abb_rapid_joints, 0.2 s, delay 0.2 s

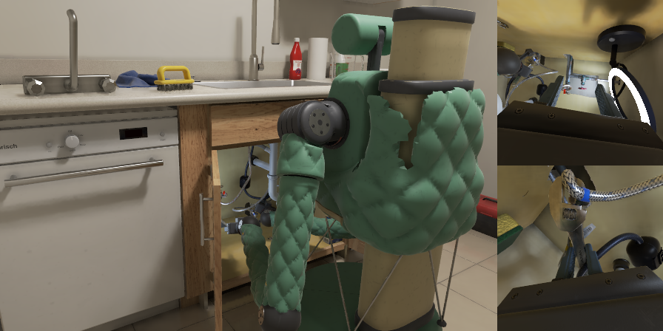R joints 15 4 -27 72 -86 -51 123, 880 -160 120, 90 -44 2, 40 83 40, 21. L joints -18 19 -15 122 -8 -38 17, 592 193 162, 88 -14 -45, 20 98 9, 60. Torso joints 283. Base. Camera -736 931 906, 82 -50 -28, -52 -85 1
T_ROB_R: MoveAbsJ [14.8,4.2,-26.9,72.5,-86.4,-50.8,122.8], vmax, fine, tool0;
T_ROB_R: g_MoveTo 20.7;
T_ROB_L: MoveAbsJ [-18.2,18.7,-15.3,121.6,-8.2,-37.6,16.7], vmax, fine, tool0;
T_ROB_L: g_MoveTo 60.4;
Set_torso [283.2];
Set_base [0.0,0.0,0.0];

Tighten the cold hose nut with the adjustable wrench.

T_ROB_R: MoveAbsJ [13.7,4.9,-25.9,75.6,-84.9,-50.3,120.0], vmax, fine, tool0;
T_ROB_R: g_MoveTo 0.0;
T_ROB_L: MoveAbsJ [-18.2,18.7,-15.3,121.6,-8.2,-37.5,16.7], vmax, fine, tool0;
Set_base [0.1,0.2,0.1];
